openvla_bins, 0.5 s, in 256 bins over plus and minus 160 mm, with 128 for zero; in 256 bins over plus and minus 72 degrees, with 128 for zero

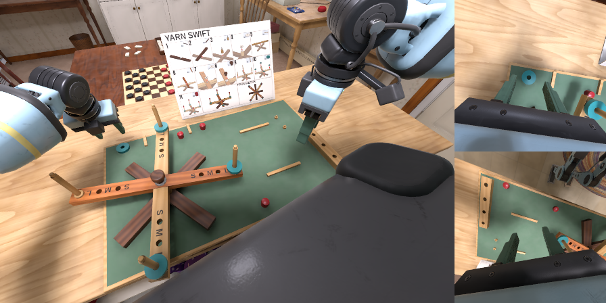R 176 -48 406, 0 62 78, -60 63 -50, 49. L -359 -60 573, -11 34 94, 94 -27 21, 54. Base. Head -30 51. Camera 1312, 0 -62 -78

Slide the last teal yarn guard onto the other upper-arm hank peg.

128 128 128 128 128 128 114 129 142 152 130 125 126 126 128 128 128 128 128
